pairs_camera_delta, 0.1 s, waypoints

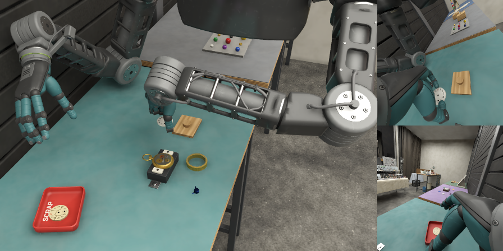R -271 -3 788, 41 87 26, -22 37 -90, 96, tips 15 -12 123, 21 106 124, 4 106 125, -13 107 122. L -58 -7 969, 1 78 62, 26 60 -76, 21, tips 17 -22 107, 17 -72 108, 7 -44 63, -10 -42 56. Base. Camera 660, 0 -78 -63

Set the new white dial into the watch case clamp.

R: position x=+0 y=+0 z=+0 thumb thumb_x=+0 thumb_y=+0 thumb_z=+0 | L: position x=+0 y=+20 z=-26 rotation rx=+0.0 ry=-19.4 rz=-15.7 grip=-15 thumb thumb_x=+0 thumb_y=-11 thumb_z=-4 index index_x=+2 index_y=+12 index_z=-4 middle middle_x=+0 middle_y=+0 middle_z=-1 ring ring_x=+0 ring_y=+0 ring_z=+0
